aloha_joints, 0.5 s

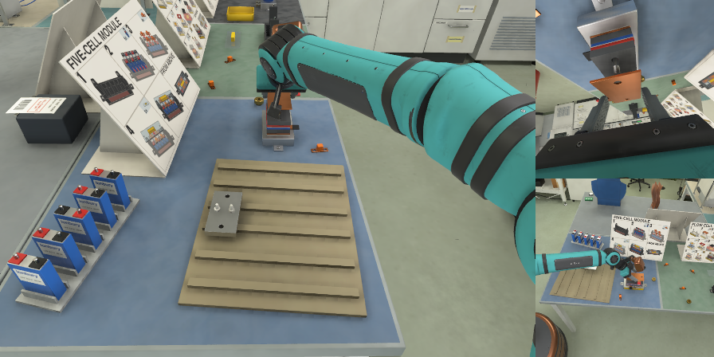R joints 72 16 85 -27 40 39, 274 -875 112, -8 -69 -72, 99 -11 -1, 58. Base. Camera 424 -61 541, -12 -75 -65, -99 14 2
[1.259, 0.277, 1.490, -0.465, 0.702, 0.675, 0.52, 0.000, 0.000, 0.000]

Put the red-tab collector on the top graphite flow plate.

[1.259, 0.277, 1.495, -0.469, 0.696, 0.680, 0.41, 0.000, 0.000, 0.000]
